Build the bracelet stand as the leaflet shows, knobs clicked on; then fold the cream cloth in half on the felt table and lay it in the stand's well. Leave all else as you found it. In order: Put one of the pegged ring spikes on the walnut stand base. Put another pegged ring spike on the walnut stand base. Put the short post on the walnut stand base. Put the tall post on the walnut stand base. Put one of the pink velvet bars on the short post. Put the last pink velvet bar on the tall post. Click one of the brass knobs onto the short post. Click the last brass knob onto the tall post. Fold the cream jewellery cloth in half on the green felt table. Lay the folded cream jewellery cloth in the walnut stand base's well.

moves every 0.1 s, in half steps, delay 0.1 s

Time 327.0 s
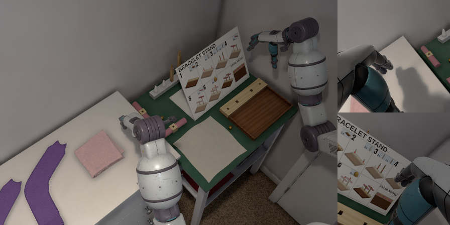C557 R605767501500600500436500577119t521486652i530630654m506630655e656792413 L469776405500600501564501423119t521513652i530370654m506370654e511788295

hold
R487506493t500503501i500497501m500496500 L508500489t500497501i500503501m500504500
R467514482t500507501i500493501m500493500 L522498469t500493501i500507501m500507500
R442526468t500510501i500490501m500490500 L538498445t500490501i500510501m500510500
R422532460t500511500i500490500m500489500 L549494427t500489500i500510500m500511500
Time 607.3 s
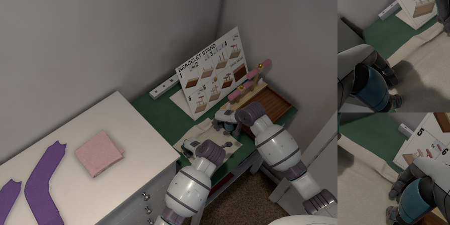C557 R563834444504600495429506571018t522539653i530577654m506577654e644800339 L529832409503600495560495420021t522462653i530421654m506421654e482807296

Ri500502501m500502500 L500502500t500501500
hold
L500502500
Rt500499501
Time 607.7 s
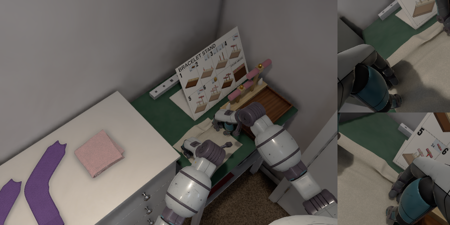C557 R563834444504600495429506571020t522538653i530579655m506579654e644800339 L529833409503600495560494420021t521463653i530421655m506421654e482807295

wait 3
R500498500
L501498501
hold
L500500500
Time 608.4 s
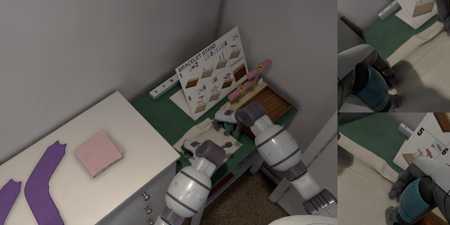C557 R563834444504600495429506571021t521537654i530579655m506579654e644800339 L529832409503600495559494420021t521463653i530421655m506421654e482807296

hold
hold
hold
R496502504 L497500503
R492502509 L494502509
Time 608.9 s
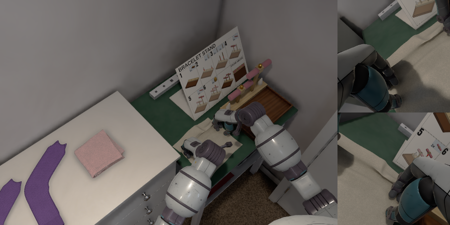C557 R563834444504600495429506571021t521537654i530579655m506579654e644800339 L529833409503600495559494420021t521463653i530421655m506421654e482807296

R489504511 L493504510
R492506511 L492506509
R496508507 L494506506
R499506501 L497504503
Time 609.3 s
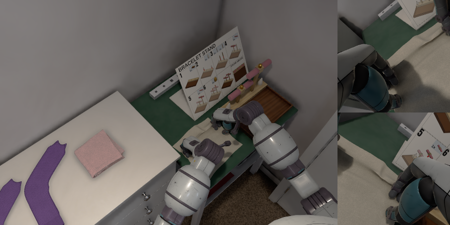C557 R561835446504600495429507571021t521537654i530579655m506579654e642799341 L527833411503600495559494420021t521463653i530421655m506421654e482806296

R500504500
L501502499
hold
hold
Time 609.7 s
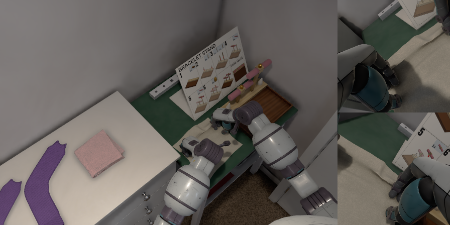C557 R561835446504600495429506571021t521537654i530578655m506579654e642800341 L527834411503600495560495420021t521463653i530421655m506421654e482806296

hold
R500504500 L500504500
hold
R500506500
R503506497i500501500 L501504499
R506504494 L503506494
R508506491 L506504491
